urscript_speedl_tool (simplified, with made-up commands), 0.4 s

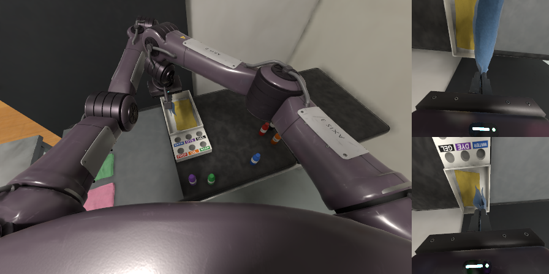R -157 448 468, -13 91 38, -95 0 -32, 3. L -221 448 651, -8 97 24, -95 0 -32, 3. Base. Camera 715, 0 85 52, 100 0 0

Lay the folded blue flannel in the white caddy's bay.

right: speedl(in_tool([0.045, 0.000, 0.104, 0.00, 0.00, 0.00]), a=5)
right: rq_move(245)
left: speedl(in_tool([0.029, -0.001, 0.111, 0.00, 0.00, 0.00]), a=5)
left: rq_move(243)
set_base([0.000, 0.000, 0.000])
